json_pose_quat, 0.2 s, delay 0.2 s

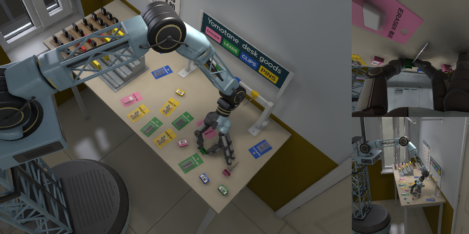R 687 -176 864, -49 -37 -79, 60 -80 0, 19, tips 0 -24 176, 30 119 162, 0 18 178, -30 117 163. Base. Camera 303 -620 2087, 23 45 -86, 92 -39 4
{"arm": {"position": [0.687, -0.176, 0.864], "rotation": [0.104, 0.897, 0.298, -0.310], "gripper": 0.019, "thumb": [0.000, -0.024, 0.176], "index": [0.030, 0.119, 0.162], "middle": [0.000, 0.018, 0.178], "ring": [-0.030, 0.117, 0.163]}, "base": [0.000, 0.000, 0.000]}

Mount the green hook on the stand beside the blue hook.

{"arm": {"position": [0.685, -0.168, 0.910], "rotation": [0.082, 0.931, 0.247, -0.257], "gripper": 0.004, "thumb": [0.000, -0.017, 0.174], "index": [0.030, 0.106, 0.171], "middle": [0.000, 0.007, 0.174], "ring": [-0.030, 0.104, 0.172]}}
